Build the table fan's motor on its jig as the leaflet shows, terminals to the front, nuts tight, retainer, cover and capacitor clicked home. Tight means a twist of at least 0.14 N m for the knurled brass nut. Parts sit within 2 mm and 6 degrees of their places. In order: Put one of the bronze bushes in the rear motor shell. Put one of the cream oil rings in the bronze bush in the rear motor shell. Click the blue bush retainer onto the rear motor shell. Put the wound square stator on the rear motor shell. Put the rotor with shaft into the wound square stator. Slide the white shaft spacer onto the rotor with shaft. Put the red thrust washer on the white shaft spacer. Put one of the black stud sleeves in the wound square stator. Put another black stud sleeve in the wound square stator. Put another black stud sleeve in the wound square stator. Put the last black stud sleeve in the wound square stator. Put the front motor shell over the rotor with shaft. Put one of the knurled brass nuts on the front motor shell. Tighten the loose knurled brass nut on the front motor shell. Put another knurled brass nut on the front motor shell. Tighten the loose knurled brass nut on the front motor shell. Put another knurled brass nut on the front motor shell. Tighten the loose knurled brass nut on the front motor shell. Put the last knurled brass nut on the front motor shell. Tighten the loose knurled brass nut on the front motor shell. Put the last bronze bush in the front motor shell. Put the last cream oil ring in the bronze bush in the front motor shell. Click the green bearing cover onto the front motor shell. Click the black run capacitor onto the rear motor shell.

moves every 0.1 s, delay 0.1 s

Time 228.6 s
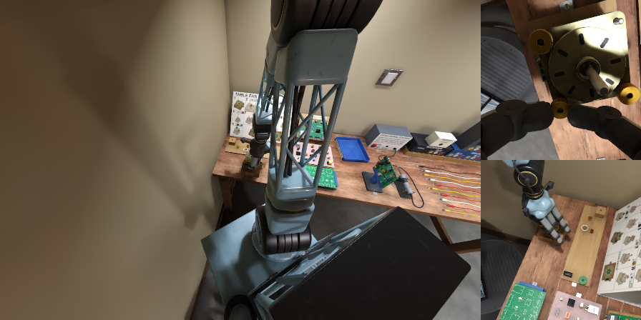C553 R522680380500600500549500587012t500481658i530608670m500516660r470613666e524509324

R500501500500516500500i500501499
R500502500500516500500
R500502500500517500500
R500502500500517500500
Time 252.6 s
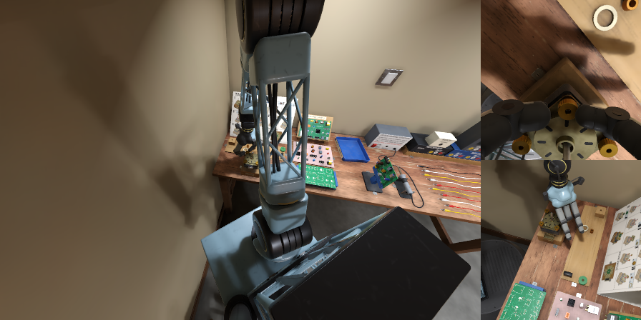C553 R508680397500600500584500554023t500478658i530619662m500524661r470625657e512514334

R508501492m500493498
R513500504e510501504
R511500512m500499500
R503500515m500501500
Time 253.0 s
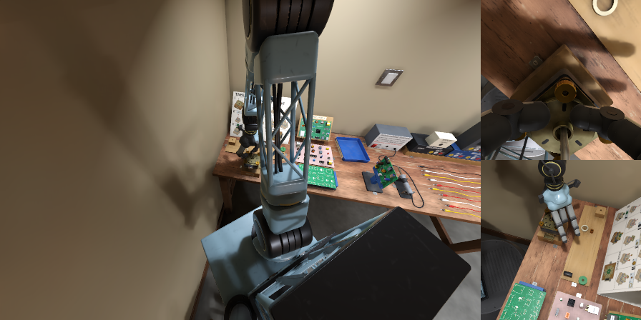C553 R512680395500600500584500554017t500478658i530619662m500518660r470625657e514513333

R496500517
R494500519
R494501524
R496502520t500505499
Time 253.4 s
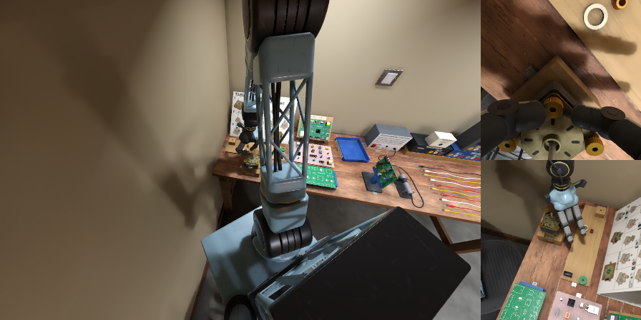C553 R511680402500600499584500554022t500474659i530619662m500519660r470625657e514515337

R492501509t500507498
R488500497500499500500t500507498
R492498489501494500500t500502499
R503497488501487500500
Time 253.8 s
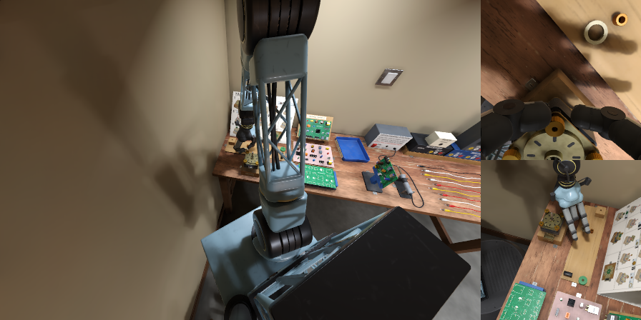C553 R507680404500600499583500555017t500480658i530619662m500519660r470625657e512516339

R507497491500479500500t500499500
R505499494499474500500
R503501496500473500500t500499500
R503501497500477501500
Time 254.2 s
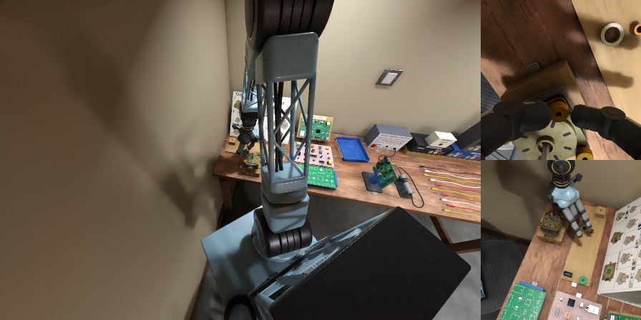C553 R509680401500600500562500579017t500479658i530619662m500519660r470625657e515514336

R502500498500487500500
hold
hold
hold
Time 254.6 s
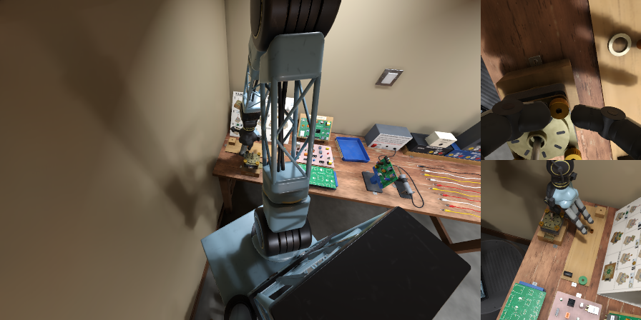C553 R510680400500600500548500588018t500478658i530619662m500519660r470625657e518514336

Rt500502500m500498500
Rt500505500m500495500
hold
Rt500504500m500495500
Rt500499500m500499500
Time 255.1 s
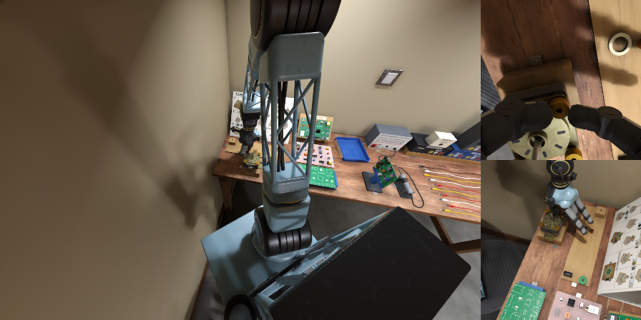C553 R510680400500600500548500588012t500480658i530619662m500516660r470625657e518514336

Rt500505497i500504496m500491496r500497502
R500501500t500510494i500501499m500483490r500493506
Rt500515491i500497503m500477485r500493506
Ri500495504r500492506
R500501500500506500500t500516490i500494504m500476484r500492506
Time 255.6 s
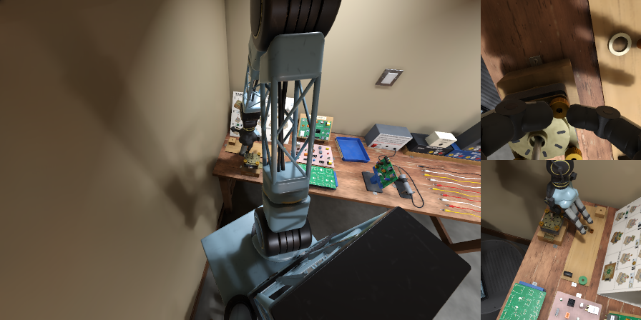C553 R510680400500600500548500588012t500481658i530616664m500515660r470619662e518514336

R500501500500513500500i500494504r500492506
R500501500500517500500i500495503r500492505
R500502500500517500500i500493504r500492505
R500502500500517500500i500493504r500492505
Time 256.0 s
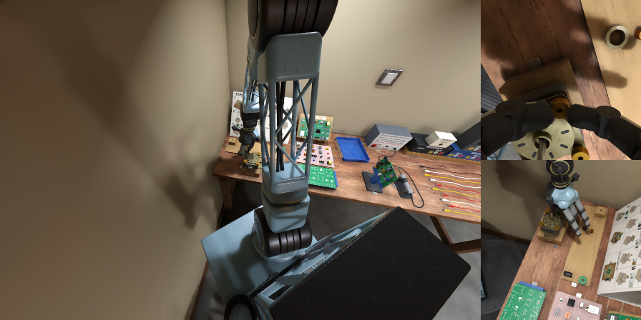C553 R510680400500600500560500580012t500481658i530609669m500515660r470610668e516514336

R500502500500517500500t500516491i500493504r500492505
R500502500500517500500i500494503r500493504
R500502500500516500500
R500503500500513500500i500496502m500475484
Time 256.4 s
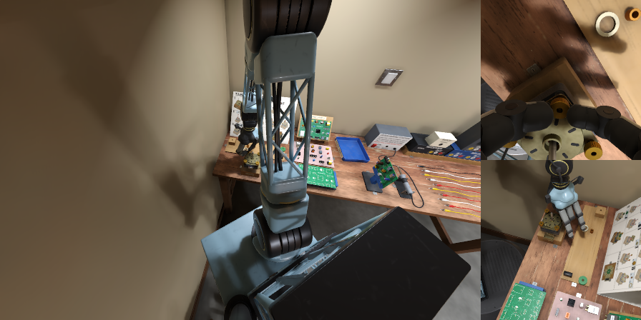C553 R510680400500600500577500563012t500481658i530601673m500516660r470600674e514514336

R500503500500509500500i500496502r500498500
R500503500500507500500
R500500500500500500500i500497501r500498501
Rr500498501
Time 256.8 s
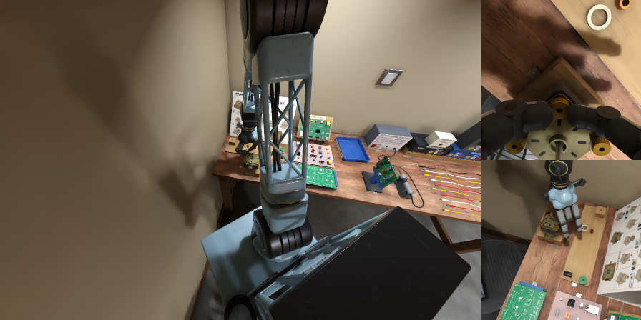C553 R510680400499600500585500552012t500481658i530597676m500516660r470597675e513514336

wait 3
Rt500514492m500477486
Rt500507496m500489494
Rt500499500m500499500
Rm500501500
Rt500499500
Rt500498500m500502500
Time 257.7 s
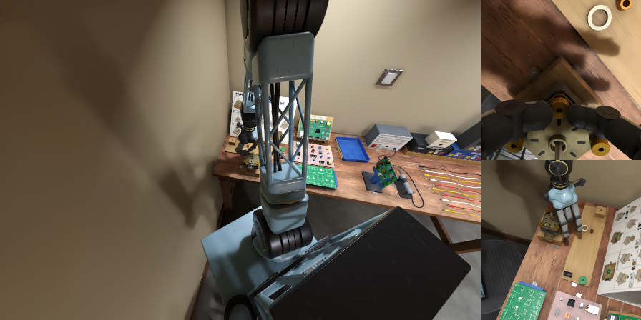C553 R510680400500600500584500554012t500480658i530595676m500516661r470595676e513514335

Rt500497500i500510495m500504500r500510495
Ri500517491r500519490
Ri500517490r500523486
Ri500516489r500515490
Ri500514489r500510491
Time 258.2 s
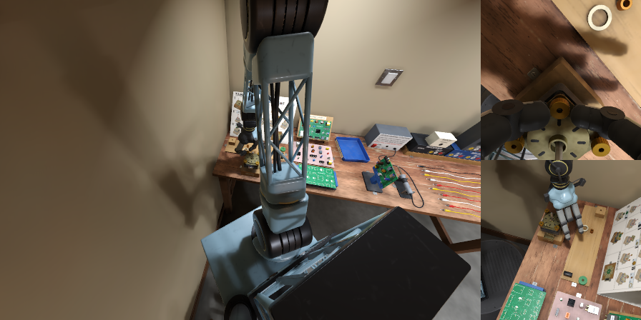C553 R510680400500600500584500554018t500478658i530609669m500519661r470613667e513514335

R500487500i500511492r500508493
R500469500i500507495r500505496
R500457503500498500500r500503497
R500456507500495500500r500504496
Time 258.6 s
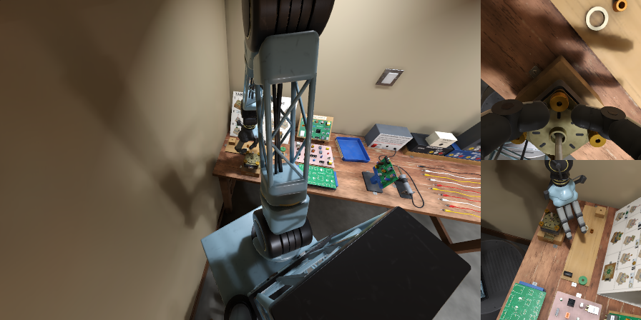C553 R510674400500600500584500554019t500477658i530624658m500520661r470621661e514512330

R500470510500487500500i500501499
R500489509499477500500
R500504510499470500500
R501509511500468500500
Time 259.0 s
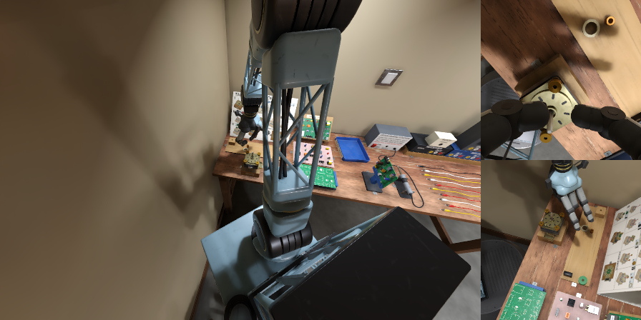C553 R510661403499600500573500569019t500477658i530623659m500520661r470624657e517509323

R501511511500468500500
R501513512500468500500
R501516514500469500500
R501515513501469500500
